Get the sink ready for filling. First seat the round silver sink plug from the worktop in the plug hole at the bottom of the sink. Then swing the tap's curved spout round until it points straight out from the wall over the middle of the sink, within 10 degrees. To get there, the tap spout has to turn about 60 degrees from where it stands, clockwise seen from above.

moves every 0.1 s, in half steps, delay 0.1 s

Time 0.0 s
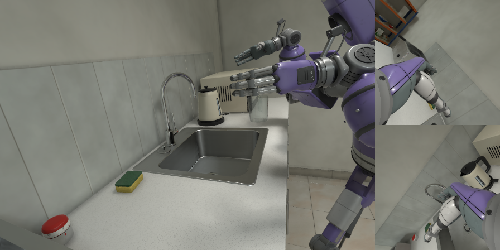C518 R567504492424518437441522577096t515488623i521606624m504606625r487607622e635562516 L535517375427509567568505573096t515512623i521394624m504394625r487393622e594571312

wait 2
Ri501500500r500489501
Ri502500500m501500500r500458494
Ri502500500m502500500r502437467
Rm502500500r503450448
Rr502479458
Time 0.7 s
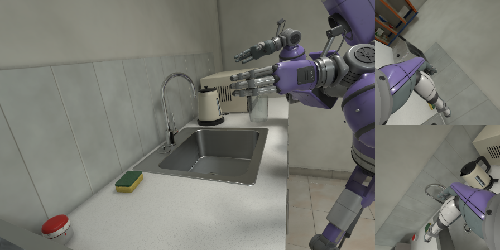C518 R567504492424518437441522577096t515488623i523605624m505606625r488562613e635562516 L535517375427509567568505573096t515512623i521394624m504394625r487393622e594571312

Rr501497480
Rr500499493
Ri500498501r500500495
R497498499504498499500t500506501i500491501m500494500
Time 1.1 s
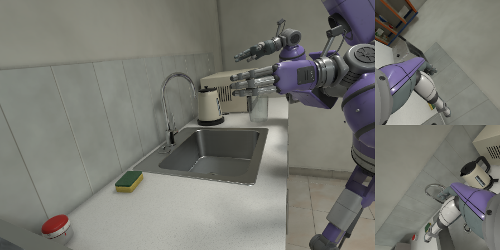C518 R567504492424518437441522577096t515488623i523606624m506606625r490540570e635562516 L535517375427509567568505573096t515512623i521394624m504394625r487393622e594571312

R490496497507496497500t500511501i500486501m500488500
R480494493516494496500t500512501i501488500m500488500e495476510
R470490490524490495500t500513500i501490500m500488500e502460512
R463488486531486492500t500512500i500489500m500488500e496450517
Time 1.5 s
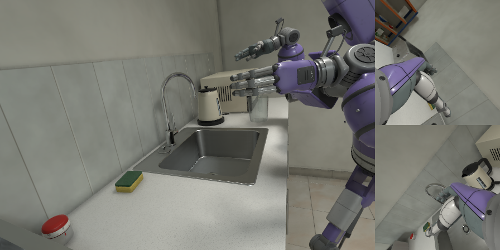C518 R565504491426523436439519577081t515498624i523592626m506596625r490540567e634560517 L535517375427509567568505573096t515512623i521394624m504394625r487393622e594571312

R460486485533486492500t500513500i500489500m500488500e477448519
R458488484533486492500t500513500i500489500m500488500e460454519
R458490484535486491500t500510500i500495500m500493500e453456518
R458494484535486491500t500503500i500496500m500495500
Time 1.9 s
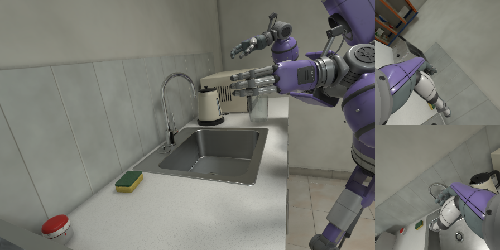C518 R557502488435542437432505573051t515514624i524578626m506581625r490540566e630549521 L535517375427509567568506573096t515512623i521394624m504394625r487393622e594571312

R458496484535484491500t500502500m500496500
R455496483534484494500t500503499i500496499m500497499r500500499
R455500483534486494500t501512498i499492499m500494498r500500497
R454504481533486492500t500502500i500499500m500499500r500500499
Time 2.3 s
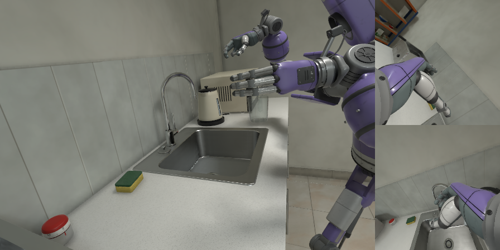C518 R549501485445561443424492565040t515519624i524574625m506575625r490540566e620540523 L535517375427509567568505573096t515512623i521394624m504394625r487393622e594571312

R454508481533486492500t500497501i500503501m500501501r500500501
R454514479533486492500
R454518479535486491500i500502500
R452522480535486491500
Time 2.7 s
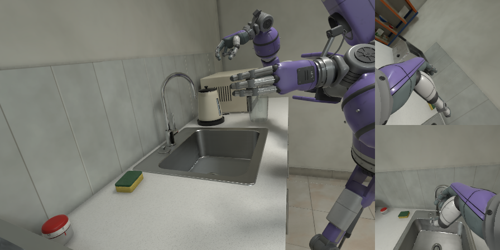C518 R539504481455577455417483553038t515520624i524574626m506574625r490540566e609534523 L535517375427509567568505573096t515512623i521394624m504394625r487393622e594571312

R451528478533484492500
R448536477534484494500
R448544477534486494500
R447554478533486492500
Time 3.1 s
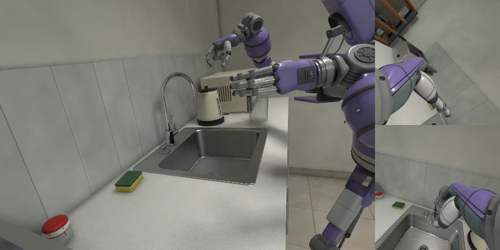C518 R529510477464589471411476538040t515519625i524574625m506574625r490540566e599530522 L535517375427509567568505573096t515512623i521394624m504394625r487393622e594571312

R443566475535486491500
R441574473535486491500
R441578473533486492500
R439584474534484494500
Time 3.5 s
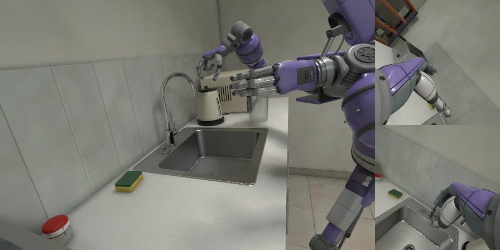C518 R518523473472596491406475523040t515519625i524574625m506574625r490540566e592529519 L535517375427509567568505573096t515512623i521394624m504394625r487393622e594571312

R439584476534484494500
R436586477533486492500
R431586481531486492500
R427584489529488493500
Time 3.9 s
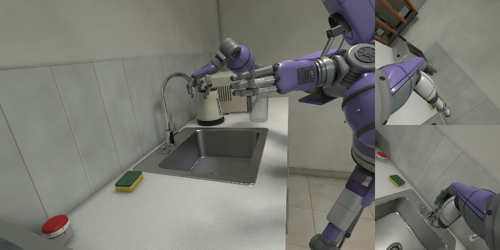C518 R505541469478597511403477506040t515519625i524574625m506574625r490540566e583531516 L535517375427509567568506573096t515512623i521394624m504394625r487393622e594571312

R425582494526490494500
R424576503520492497500e461518476
R419574512518492497500e465514477
R415570519515494499500e467514476
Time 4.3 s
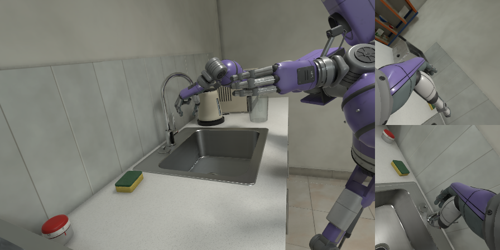C518 R490558468481594528402482495040t515519625i524574625m506574625r490540566e573536510 L535517375427509567568505573096t515512623i521394624m504394625r487393622e594571312

R416564526508496499500
R416560532504498500500
R416556538
R429542533
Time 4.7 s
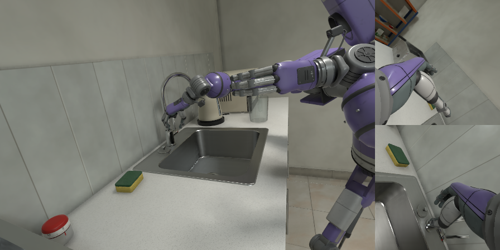C518 R473572473482592534402485490040t515519625i524574625m506574625r490540566e565539504 L535517375427509567568505573096t515512623i521394624m504394625r487393622e594571312

R454528524
R475512514
R488504507
R494500502
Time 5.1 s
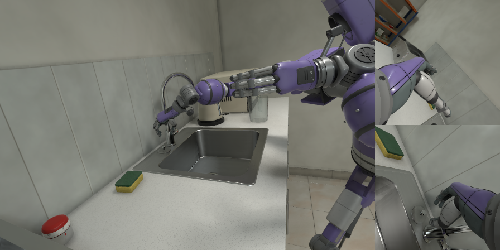C518 R462579478482592535402484490040t515519625i524574625m506574625r490540566e561542500 L535517375427509567568505573096t515512623i521394624m504394625r487393622e594571312

R498500501500500500500
hold
hold
R494514502
R486532503
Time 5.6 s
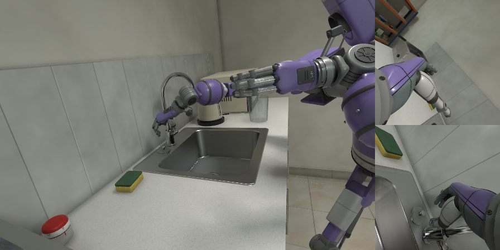C518 R461579478481592535402484490040t515519625i524574625m506574625r490540566e561542500 L535517375427509567568505573096t515512623i521394624m504394625r487393622e594571312

R480552503
R478560504t500504500i500497500m500497500
R484554502t500503500i500499500m500499500
R492544501t500510498i500495499m500496499r500500498
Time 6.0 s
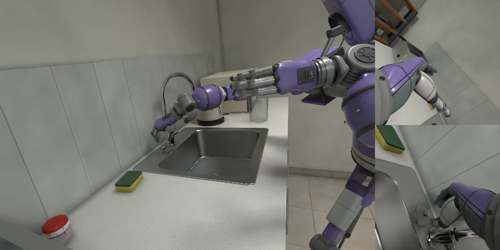C518 R458588479482592534402484490038t515520625i524574625m506573625r490540566e559545497 L535517375427509567568505573096t515512623i521394624m504394625r487393622e594571312

R498534501t500501500i500499500m500499500r501500500
R500528500t500507499i500496500m500496499r500500499
R500514500t500498501i500499501m500499501r500500501
Rt500504499i500498499m500498499
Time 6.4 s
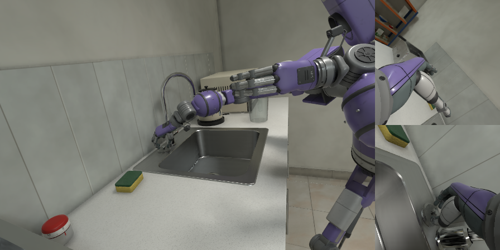C518 R457596479481592534402484490029t515526624i524570625m506570625r490540565e558548496 L535517375427509567568505573096t515512623i521394624m504394625r487393622e594571312

Rt500497501i501500500m500500501
Rt500500501i500497500m500498500
Rt500502501i500497501m500496501
Rt500504500i500495500m500495500
Rt500505500i500494500m500495500
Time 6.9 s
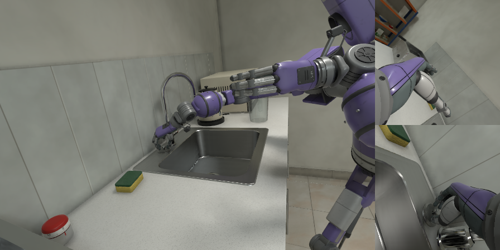C518 R457596479481592534402484490024t515528625i524567626m506567625r490540566e558548496 L535517375427509567568505573096t515512623i521394624m504394625r487393622e594571312

Rt500505500i500494500m500494500
Rt500505500i500494500m500495500
Rt500500499i500494500m500500499
Rt500509497i499496498m500496497r500500499
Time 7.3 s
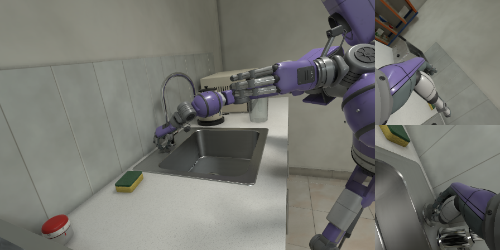C518 R457596479481592534402484490015t515531625i524561626m506562626r490540566e558548496 L535517375427509567568505573096t515512623i521394624m504394625r487393622e594571312

Rt501517494i498493497m500492496r500500497
Ri498495497
Ri499494498r500500497
Ri499493498r500500497
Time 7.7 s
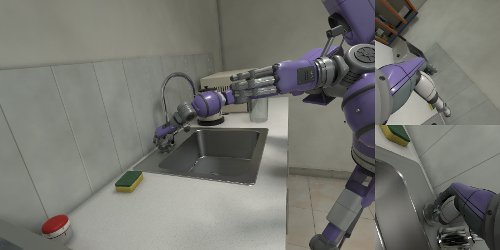C518 R457596479481592534402484490013t515533624i524560625m506562625r490540564e558548496 L535517375427509567568505573096t515512623i521394624m504394625r487393622e594571312

Rt502515496
Rr500500497
hold
R500498500r500501497
R504486499
